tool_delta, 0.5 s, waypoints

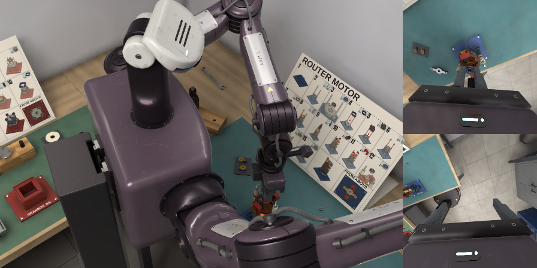R 387 811 320, 0 100 0, 39 0 -92, 110. L 167 1091 751, 0 100 0, 15 0 -99, 20. Base. Camera 1269, 0 75 66, 100 0 0

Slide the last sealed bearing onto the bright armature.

R500500500 L501500513500500500480 B500500500
